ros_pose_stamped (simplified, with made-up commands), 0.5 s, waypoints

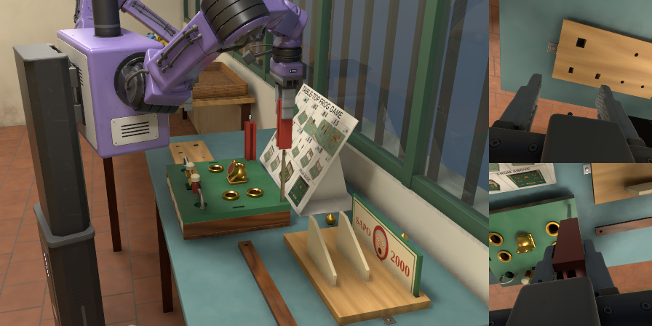R 386 -260 312, 0 0 -100, -26 -97 0, 33. L 401 370 171, 0 0 -100, -20 -98 0, 69. Base. Camera -274 -1202 653, 47 80 -38, 86 -50 0
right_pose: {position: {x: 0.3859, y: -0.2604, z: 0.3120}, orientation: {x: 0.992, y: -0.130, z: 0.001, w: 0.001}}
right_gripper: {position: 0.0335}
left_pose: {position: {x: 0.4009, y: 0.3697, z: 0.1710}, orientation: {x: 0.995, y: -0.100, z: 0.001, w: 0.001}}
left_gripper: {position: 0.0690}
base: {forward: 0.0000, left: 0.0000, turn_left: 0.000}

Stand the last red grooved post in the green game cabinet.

right_pose: {position: {x: 0.3872, y: -0.2603, z: 0.2999}, orientation: {x: 0.992, y: -0.129, z: 0.001, w: 0.001}}
right_gripper: {position: 0.0000}
left_pose: {position: {x: 0.4012, y: 0.3695, z: 0.1711}, orientation: {x: 0.995, y: -0.104, z: 0.002, w: 0.002}}
base: {forward: 0.0001, left: 0.0000, turn_left: 0.001}
